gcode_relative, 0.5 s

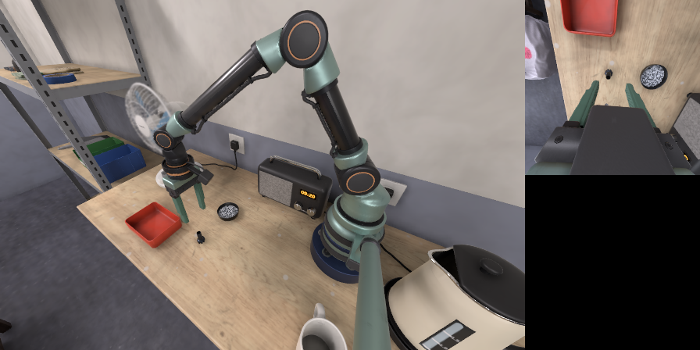R 389 186 121, 0 0 -100, 0 -100 0, 50. Camera 27 387 521, 44 -67 -60, -84 -54 0

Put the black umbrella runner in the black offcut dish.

G91 G1 X-6.1 Y10.2 Z-36.6
